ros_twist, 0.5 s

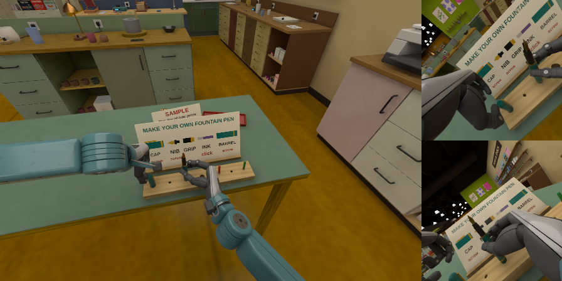R 491 36 81, 52 85 -10, 86 -51 10, 10, tips 17 36 125, 22 62 127, 5 60 129. L 484 152 91, 0 -1 -100, -100 -5 0, 16, tips 17 -26 107, 17 -69 108, 6 -44 74. Base. Head -6 43. Camera 146 -8 521, 73 -7 -68, -10 -99 0

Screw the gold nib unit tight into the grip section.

right_twist: {linear: {x: 0.000, y: 0.000, z: 0.000}, angular: {x: 0.00, y: 0.00, z: 0.00}}
right_gripper: {position: 0.000}
right_thumb: {thumb_x: 0.000, thumb_y: 0.000, thumb_z: 0.000}
right_index: {index_x: 0.000, index_y: 0.000, index_z: 0.000}
right_middle: {middle_x: 0.000, middle_y: 0.000, middle_z: 0.000}
left_twist: {linear: {x: 0.000, y: 0.000, z: -0.059}, angular: {x: 0.01, y: 0.00, z: 0.31}}
left_gripper: {position: 0.016}
left_thumb: {thumb_x: 0.000, thumb_y: 0.000, thumb_z: 0.000}
left_index: {index_x: 0.000, index_y: 0.000, index_z: 0.000}
left_middle: {middle_x: 0.000, middle_y: 0.000, middle_z: 0.000}
cmd_vel: {linear: {x: 0.000, y: 0.000}, angular: {z: 0.000}}
head: {pan: 0.00, tilt: 0.00}
